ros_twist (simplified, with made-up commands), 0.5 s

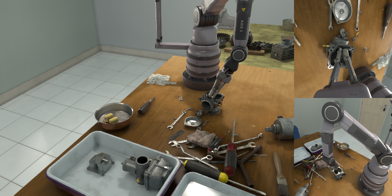R 295 62 96, -2 -40 -91, -4 -91 40, 0. Camera 1263 57 628, -83 -24 -50, -25 97 -5

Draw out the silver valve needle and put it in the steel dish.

twist: {linear: {x: 0.000, y: 0.015, z: 0.033}, angular: {x: 0.00, y: 0.00, z: 0.00}}
gripper: {position: 0.000}
